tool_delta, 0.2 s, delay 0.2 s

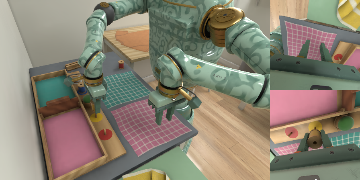R -141 473 492, -5 100 -2, -51 0 86, 35. L 113 422 390, 1 100 1, -88 2 -48, 33. Base. Camera 545, 2 61 79, 100 -4 0

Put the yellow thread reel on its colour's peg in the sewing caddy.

R504502524501501501490 L500500500 B500500500
